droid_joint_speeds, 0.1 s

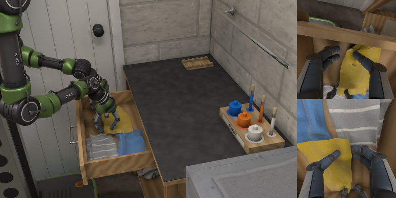R joints -45 -13 96 -28 -60 -125, 333 -20 717, -8 0 -100, -100 0 8, 30, tips 0 -24 145, 12 23 146, -12 23 146. L joints -20 -26 104 -21 -44 -145, 330 157 714, -2 0 -100, 100 6 -2, 31, tips 0 24 145, 12 -24 147, -12 -23 146. Torso joints 658. Base. Camera 278 -1309 1649, 17 83 -53, 97 -22 -5

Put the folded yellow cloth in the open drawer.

[-0.05, 0.02, -0.01, 0.00, -0.08, 0.02, 0.80, 0.000, -0.054, 0.029, 0.000, 0.046, 0.019, 0.000, 0.046, 0.019, -0.03, -0.08, 0.06, 0.02, 0.00, 0.03, 0.76, 0.000, 0.000, 0.000, 0.000, 0.000, 0.000, 0.000, 0.000, 0.000, 0.000, 0.000, 0.000, 0.00]
